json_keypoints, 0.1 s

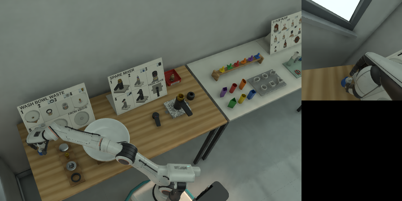R 715 501 62, 0 0 -100, 80 60 0, 15, tips 21 41 176, 22 93 178, 9 62 105, -14 57 94, -30 55 85. Base. Camera -216 595 1752, 40 -43 -81, -62 -78 11
{"arm": {"points": [715.2, 500.8, 181.6, 701.2, 490.3, 61.6, 729.3, 511.5, 61.6], "thumb": [21.4, 40.7, 176.4], "index": [21.8, 92.6, 178.2], "middle": [9.0, 61.9, 105.1], "ring": [-13.9, 57.2, 93.7], "little": [-30.1, 55.2, 84.5]}, "base": [0.0, 0.0, 0.000]}

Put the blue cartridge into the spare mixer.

{"arm": {"points": [715.2, 501.4, 173.7, 706.5, 494.9, 53.6, 724.6, 508.6, 53.7], "thumb": [21.4, 49.7, 176.4], "index": [22.3, 84.2, 178.1], "middle": [8.9, 61.9, 105.0], "ring": [-14.0, 57.1, 93.6], "little": [-29.8, 55.3, 84.6]}, "base": [0.1, -0.3, 0.000]}
